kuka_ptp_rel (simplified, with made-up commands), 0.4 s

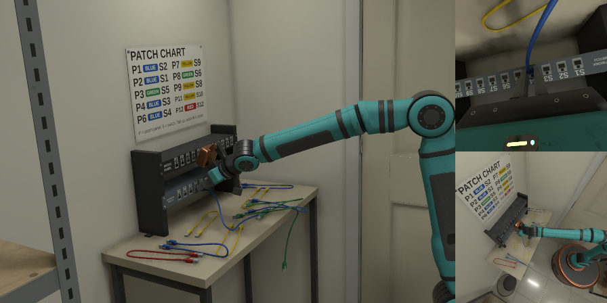R joints -20 6 103 -35 20 41, 847 234 118, 82 8 -57, -10 99 0, 13. Camera -174 1374 599, 60 -76 -23, -79 -61 -6

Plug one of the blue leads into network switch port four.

PTP_REL {A1 0.20, A2 0.91, A3 -1.07, A4 0.61, A5 0.04, A6 -0.71}
GRIP(0.0)
